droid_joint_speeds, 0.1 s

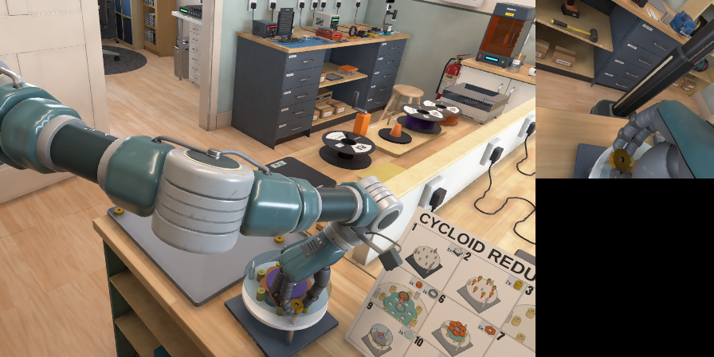R joints 87 73 -106 66 -70 107 22, 381 -513 122, -1 -1 -100, -87 50 1, 17, tips 13 30 124, 24 62 125, 6 63 125, -10 43 56, -22 42 51. Torso joints 775. Base. Camera -46 -775 659, 65 56 -51, 70 -70 12

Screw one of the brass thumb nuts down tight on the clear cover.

[-0.15, 0.40, 0.21, 0.01, 0.76, -0.63, 1.53, 0.97, 0.000, 0.000, 0.000, 0.000, 0.000, 0.000, 0.000, 0.000, 0.000, 0.000, 0.000, 0.000, 0.000, 0.000, 0.000, -0.004, 0.000, 0.000, 0.00]
